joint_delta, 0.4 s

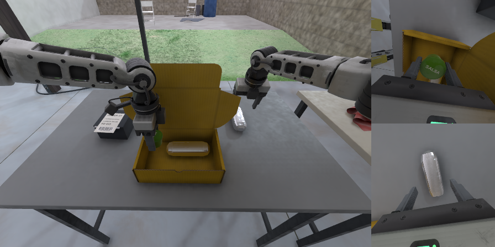R joints 93 27 -103 52 -87 72 -149, 636 -244 106, 21 -2 -98, -9 -100 0, 82. L joints 106 29 -113 102 -78 73 -23, 432 99 119, 0 0 -100, 100 -1 0, 55. Torso joints 404. Base. Head 0 42. Camera 123 0 464, 74 0 -67, 0 -100 0

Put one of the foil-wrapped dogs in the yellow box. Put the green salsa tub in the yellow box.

R406429505352501431424500 L416474444473422415518497 B500500500
